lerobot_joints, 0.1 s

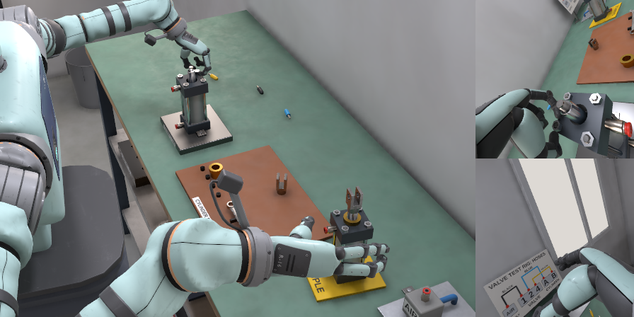R joints -26 77 43 129 70 -52 124, 410 -418 491, 72 57 -39, 63 -77 4, 81, tips 13 -10 103, 18 89 104, 3 90 105. L joints 3 60 8 78 104 -76 -22, 407 541 164, 0 0 -100, -91 42 0, 3, tips 5 -27 91, 24 -49 92, 6 -37 61. Torso joints 426. Base. Camera 161 -938 1066, 18 76 -62, 97 -25 -3
{"right_j1.pos": -25.8, "right_j2.pos": 77.2, "right_j3.pos": 42.6, "right_j4.pos": 129.4, "right_j5.pos": 69.7, "right_j6.pos": -51.8, "right_j7.pos": 123.9, "right_grip.pos": 100, "right_thumb_x.pos": 12.6, "right_thumb_y.pos": -10.3, "right_thumb_z.pos": 103.3, "right_index_x.pos": 17.8, "right_index_y.pos": 89.0, "right_index_z.pos": 104.3, "right_middle_x.pos": 3.4, "right_middle_y.pos": 89.6, "right_middle_z.pos": 105.3, "left_j1.pos": 2.9, "left_j2.pos": 59.8, "left_j3.pos": 7.7, "left_j4.pos": 77.8, "left_j5.pos": 104.2, "left_j6.pos": -76.0, "left_j7.pos": -22.4, "left_grip.pos": 4, "left_thumb_x.pos": 5.0, "left_thumb_y.pos": -27.2, "left_thumb_z.pos": 90.6, "left_index_x.pos": 24.3, "left_index_y.pos": -49.0, "left_index_z.pos": 92.3, "left_middle_x.pos": 5.6, "left_middle_y.pos": -37.3, "left_middle_z.pos": 60.7, "t1.pos": 426.4, "forward.pos": 0.0, "left.pos": 0.0, "turn_left.pos": 0.0}

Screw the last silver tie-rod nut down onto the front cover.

{"right_j1.pos": -25.9, "right_j2.pos": 77.2, "right_j3.pos": 42.6, "right_j4.pos": 129.4, "right_j5.pos": 69.7, "right_j6.pos": -51.9, "right_j7.pos": 123.9, "right_grip.pos": 100, "right_thumb_x.pos": 12.6, "right_thumb_y.pos": -10.3, "right_thumb_z.pos": 103.3, "right_index_x.pos": 17.8, "right_index_y.pos": 89.0, "right_index_z.pos": 104.3, "right_middle_x.pos": 3.4, "right_middle_y.pos": 89.6, "right_middle_z.pos": 105.3, "left_j1.pos": 2.9, "left_j2.pos": 59.8, "left_j3.pos": 7.7, "left_j4.pos": 77.9, "left_j5.pos": 104.3, "left_j6.pos": -76.0, "left_j7.pos": -22.4, "left_grip.pos": 10, "left_thumb_x.pos": 11.7, "left_thumb_y.pos": -24.2, "left_thumb_z.pos": 90.1, "left_index_x.pos": 18.1, "left_index_y.pos": -53.4, "left_index_z.pos": 91.7, "left_middle_x.pos": 5.6, "left_middle_y.pos": -37.3, "left_middle_z.pos": 60.4, "t1.pos": 426.4, "forward.pos": 0.0, "left.pos": 0.0, "turn_left.pos": 0.0}
